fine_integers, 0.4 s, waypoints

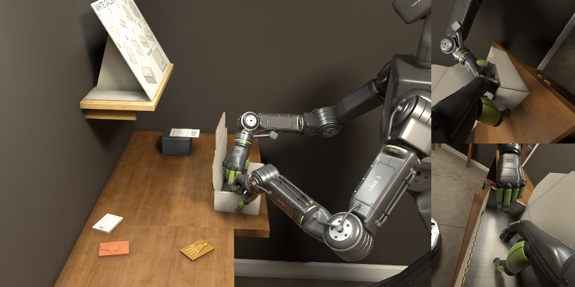R 511 -23 817, -6 1 -100, 17 99 0, 44, tips 14 18 124, 23 78 125, 6 76 124, -10 41 65, -22 39 59. L 478 113 832, 47 -2 -88, -15 98 -11, 17, tips 15 -31 124, 24 -62 125, 7 -63 125, -10 -40 61, -22 -39 59. Base. Camera 205 1295 1593, 26 -87 -42, -95 -30 3
51073,-2276,81673,-2556,-30696,-91,4396,1429,1815,12372,2349,7822,12488,566,7602,12393,-963,4069,6518,-2156,3919,5889,47778,11332,83162,-2336,26407,-939,1679,1478,-3076,12438,2391,-6235,12510,663,-6275,12518,-1002,-3959,6147,-2175,-3909,5888,0,0,0

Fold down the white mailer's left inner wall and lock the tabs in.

50717,-2513,81865,-2612,-31210,129,4880,1543,1494,12440,2371,7803,12498,595,7940,12569,-967,4071,6442,-2136,3922,5896,47772,11464,82544,-2043,26909,30,618,1575,-3353,12458,2397,-5457,12521,665,-5417,12531,-1002,-4059,6747,-2070,-3919,5994,1,-2,-6
